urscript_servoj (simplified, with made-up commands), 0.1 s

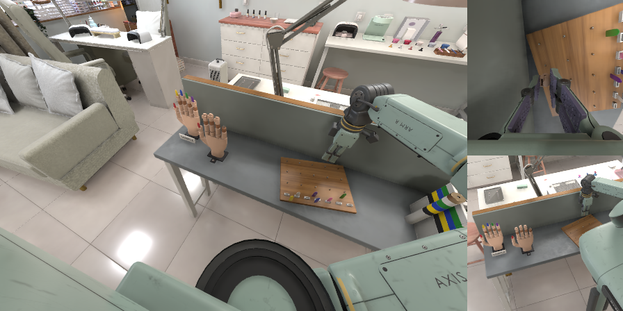R joints 66 108 -95 95 -75 80 123, 752 -165 90, 8 0 -100, -99 10 -8, 17. Torso joints 620. Base. Camera 229 28 566, 62 23 -75, 35 -93 0
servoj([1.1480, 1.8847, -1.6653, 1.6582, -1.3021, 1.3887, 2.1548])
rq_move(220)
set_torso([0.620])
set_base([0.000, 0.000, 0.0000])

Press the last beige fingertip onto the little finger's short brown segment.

servoj([1.1191, 1.8926, -1.5981, 1.7262, -1.2727, 1.4240, 1.9255])
rq_move(238)
